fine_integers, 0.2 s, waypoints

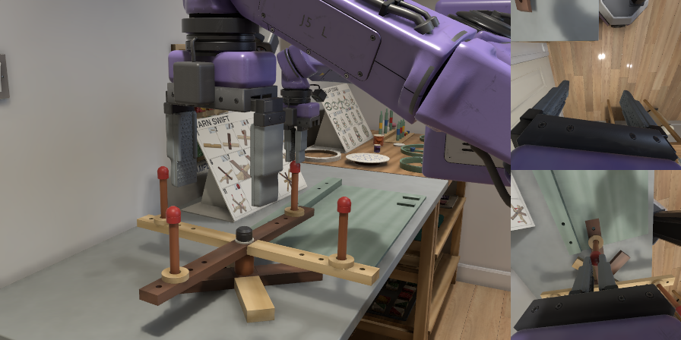R 460 -173 226, 0 0 -100, -100 9 0, 14. L 260 500 354, 0 0 -100, -98 21 0, 94. Base. Camera 7 935 490, 43 -87 -24, -89 -45 0
45993,-17294,22569,21176,-23150,-19,1415,26042,50019,35391,-19709,24417,32,9400,0,0,0

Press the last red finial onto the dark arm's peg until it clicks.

46019,-17382,20896,21171,-23151,-27,1414,26034,50011,35392,-19711,24418,32,9400,-20,-2,1
